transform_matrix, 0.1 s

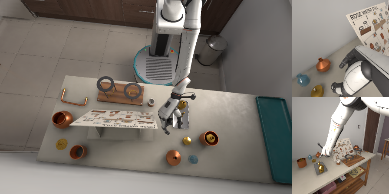R 888 7 85, 64 36 -67, 49 -87 0, 37, tips 22 26 177, 21 107 178, 9 62 105, -14 57 94, -31 55 85. Base. Camera 1019 -199 940, -36 3 -93, -3 100 5
matrix: 0.590 0.487 0.644 0.888 0.328 -0.873 0.360 0.007 0.738 -0.001 -0.675 0.085; gripper: 0.037; thumb: 0.022 0.026 0.177; index: 0.021 0.107 0.178; middle: 0.009 0.062 0.105; ring: -0.014 0.057 0.094; little: -0.031 0.055 0.085
base: 0.000 0.000 0.000

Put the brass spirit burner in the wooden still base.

matrix: 0.538 0.575 0.617 0.892 0.377 -0.818 0.434 0.026 0.754 -0.001 -0.657 0.087; little: -0.030 0.055 0.084
